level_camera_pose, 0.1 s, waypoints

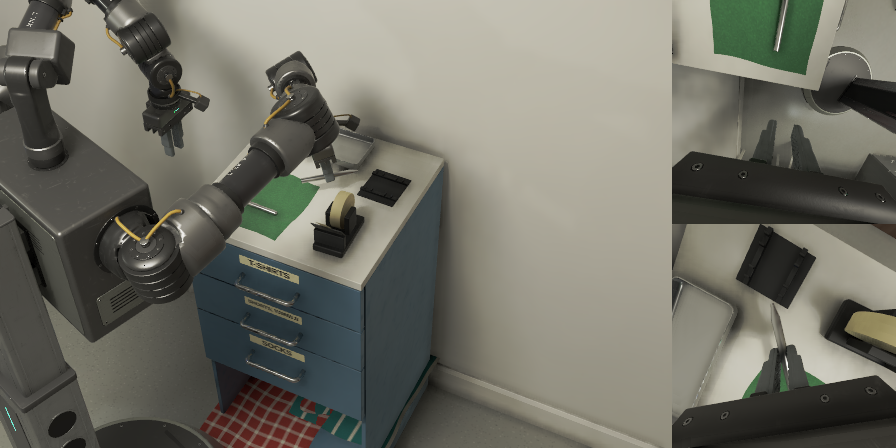R -48 1376 1608, 19 98 5, 24 1 -97, 11. L -384 1301 1621, 0 100 0, -49 0 -87, 22. Base. Camera 1441, -2 69 72, 100 2 0
R488844652519598505524501403011 L404825655500600500451500413022 B500500500

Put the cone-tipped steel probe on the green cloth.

R463848645519598496480500402000 L404825655500600499451500413022
